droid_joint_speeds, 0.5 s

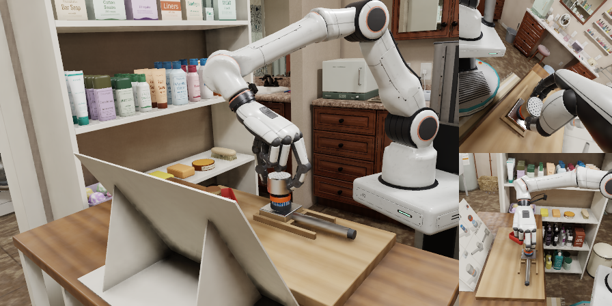R joints 4 26 84 -10 115 -168, 550 51 128, 0 0 -100, -53 85 -1, 50, tips 21 30 176, 34 102 178, 9 102 178, -14 61 79, -31 59 72. Torso joints 432. Base. Camera 982 779 446, -37 -88 -28, -91 40 -6

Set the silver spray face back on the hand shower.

[0.00, 0.02, 0.05, 0.04, -0.09, 0.01, 0.74, 0.000, 0.000, 0.000, 0.000, 0.000, 0.000, 0.000, 0.000, 0.000, 0.000, 0.000, 0.000, 0.000, 0.000, 0.000, 0.000, 0.000, 0.000, 0.000]
